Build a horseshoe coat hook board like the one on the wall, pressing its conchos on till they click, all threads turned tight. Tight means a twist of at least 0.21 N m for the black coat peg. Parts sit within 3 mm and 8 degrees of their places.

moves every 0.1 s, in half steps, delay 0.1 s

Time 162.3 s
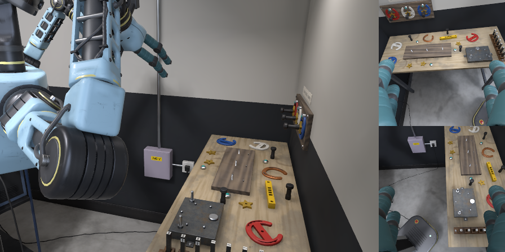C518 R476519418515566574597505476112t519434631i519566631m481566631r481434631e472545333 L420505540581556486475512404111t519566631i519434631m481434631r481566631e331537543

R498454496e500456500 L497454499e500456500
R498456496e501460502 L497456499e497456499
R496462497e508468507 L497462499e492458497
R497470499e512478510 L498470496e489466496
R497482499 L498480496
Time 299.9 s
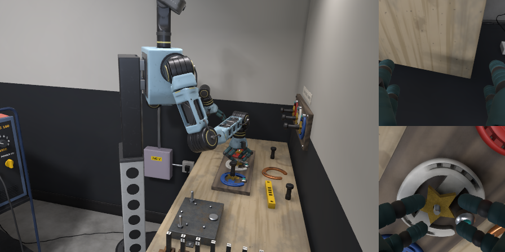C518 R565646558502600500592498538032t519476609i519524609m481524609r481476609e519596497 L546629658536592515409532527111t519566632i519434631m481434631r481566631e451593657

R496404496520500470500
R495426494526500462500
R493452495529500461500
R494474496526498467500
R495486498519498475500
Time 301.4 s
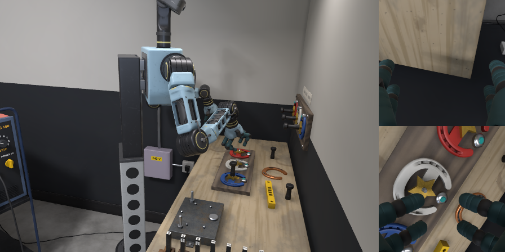C518 R565629558532592521586462534038t519473613i519527613m481527613r481473613e509594482 L546629658536592515409532527111t519566632i519434631m481434631r481566631e451593656

Rt500467514i500532515m500532515r500468515
Ri500526506m500526506r500474506
Rt500488500
hold
hold
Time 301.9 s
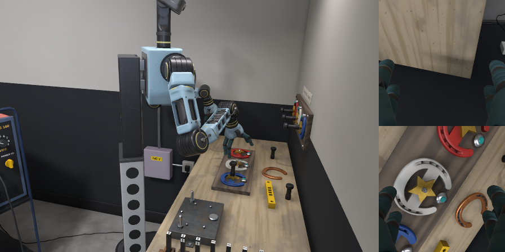C518 R565629558532592521586462534112t519435631i519565631m481565631r481435631e509594482 L546629658536592515409532527111t519566632i519434631m481434631r481566631e451593656

R502496495499498498500t500505500i500494500m500494500r500507500 Lt500494499i500506500m500506500r500494500
R505492488498496496500t500512500i500488500m500488500r500512500 Lt500488499i500512500m500512500r500488500
R512484476496492496500t500512500i500488500m500488500r500512500 Li500511500m500511500r500488500
R519478461491490496500t500511500i500489500m500489500r500511500 Lt500489500i500511500m500511500r500489500
R528474445487484493500t500512500i500489500m500489500r500511500 Lt500488500i500511500m500511500r500489500
R536476433484480490500t500512500i500489500m500489500r500511500 Lt500487500i500511500m500511500r500488500
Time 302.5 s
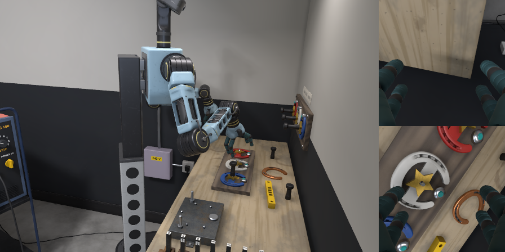C518 R567627555533592521584461538090t519447631i519553631m481553631r481447631e510593479 L546629658536592515409532527092t519554631i519446631m481446632r481554631e451593656

R544482422480476488500t500511500i500489500m500489500r500511500 Lt500488500i500511500m500510500r500489500
R547488416477474489500t500511500i500489500m500489500r500511500 Lt500488500i500511500m500510500r500489500
R549494410474472488500t500511500i500489500m500489500r500511500 Lt500488500i500511500m500510500r500489500
R550496408473472491500t500505500i500489500m500489500r500510500 Lt500495500i500511500m500511500r500489500
R550498408471470492500t500505500i500495500m500495500r500505500 Lt500496500i500504500m500505500r500495500
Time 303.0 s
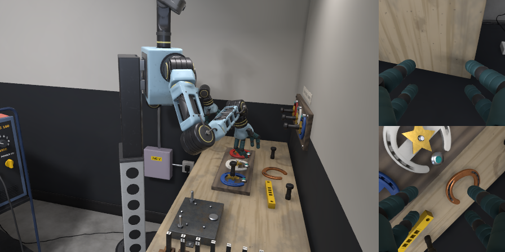C518 R575624540537592514574462556056t519465631i519538632m481538631r481463631e514585469 L546629658536592515409532527056t519534631i519462632m481461632r481538631e451593657

R550498408470472493500t500501500i500499500m500499500r500501500 Li500505500m500505500r500495500
R551498410468472494500t500505499i500495499m500495499r500506499 Lt500497499i500504499m500503499r500497499
R553498409467472497500t500501500i500499500m500499500r500501500 Lt500494499i500510498m500509498r500491498
R553500409466472499500t500505499i500492499m500492499r500507499 Lt500498500i500504499m500504499r500496499
R550504408466474499500t500499500i500499500m500499500r500500501 Lt500501500i500499500m500501500r500501500
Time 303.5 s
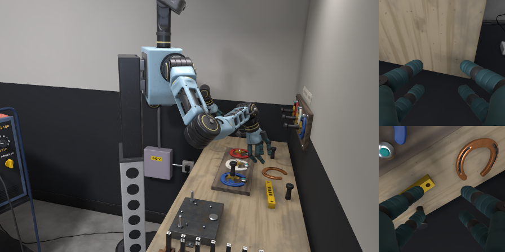C518 R586624521539592503559473576043t519471631i519530631m481530631r481470631e517574460 L546629658536592515409532527042t519529630i519470631m481469631r481529631e451593657

R548510413466474499500r500499500 Lt500503501i500497501m500498501
R544516418467476501500i500502500m500502500r500498500 Lr500503501
R538518429470480502500m500502500
R533518441475484504500
R523516457481488503500
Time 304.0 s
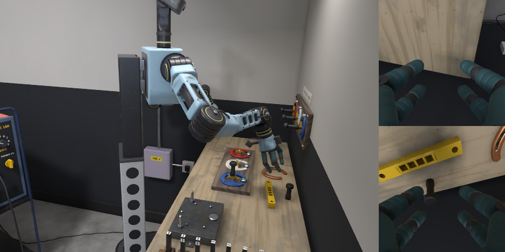C518 R596626504539591489544491589043t519470631i519529631m481529631r481470631e520568457 L546629658536592515409532527044t519530631i519470631m481470631r481530631e451593657

R514510470487492502500
R505506484
R501502493
hold
hold
